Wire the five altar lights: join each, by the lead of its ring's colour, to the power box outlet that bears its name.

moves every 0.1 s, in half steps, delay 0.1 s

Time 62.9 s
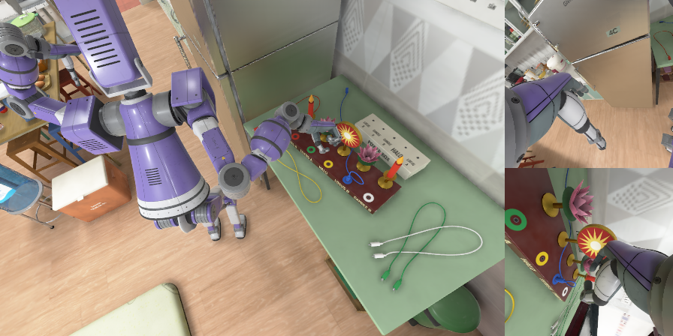C558 R544689373540563433581510558012t517528606i517567607m506544574r490540566e462657331 L325623442500600500449500414096t515512623i521394624m504394625r487393622e262630421

R469504534526484521500
R470506533526482521500
R472508534526480521500
R472510534524480522500
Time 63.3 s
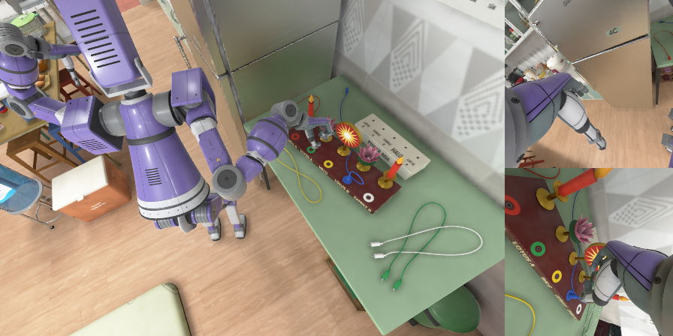C558 R537691381535580451572511569012t517528606i517567608m506544574r490540566e458656329 L325623442500600500449500414096t515512623i521394624m504394625r487393622e262630421

R469512534524480522500
R469514534522480523500
R469516537521478525500
R468518538519478523500
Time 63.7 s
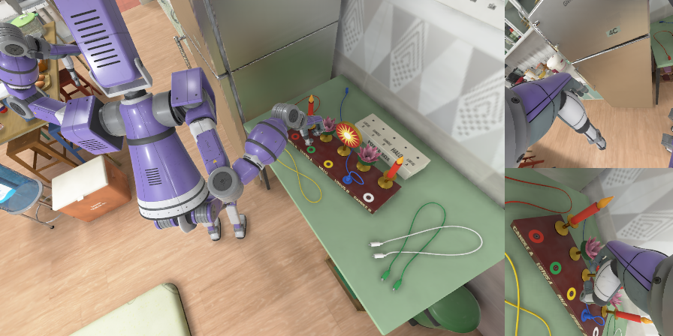C558 R531693389527591470559508580012t517528606i517567608m506544574r490540566e456657329 L325623442500600500449500414096t515512623i521394624m504394625r487393622e262630421

R466520540517478523500
R466524540515476525500
R465526541515474525500
R465528541514476526500
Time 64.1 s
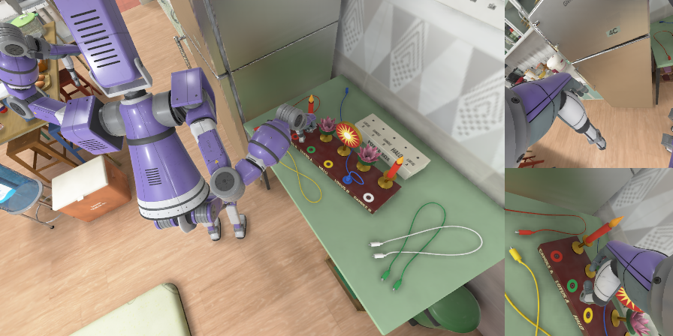C558 R523698398515598485543507590012t517528606i517567608m506544574r490540566e457659330 L325623442500600500449500414096t515512623i521394624m504394625r487393622e262630421

R465528541511476526500
R464530543510474525500
R464532543508474524500
R462534544508474524500
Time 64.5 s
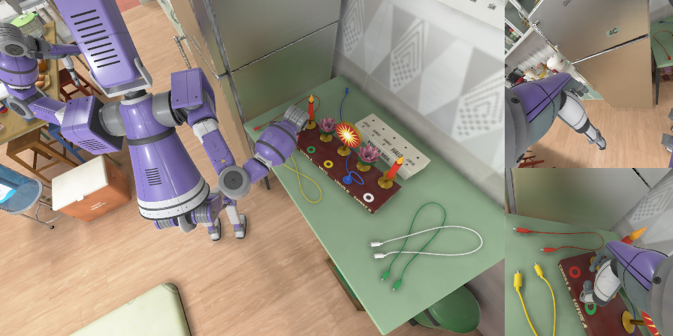C558 R515704407498600495525505597012t517528606i517567608m506544574r490540566e462663333 L325623442500600500449500414096t515512623i521394624m504394625r487393622e262630421

R462534544505474524500
R462536544505474524500
R462538544504472525500
R465538544503472524500
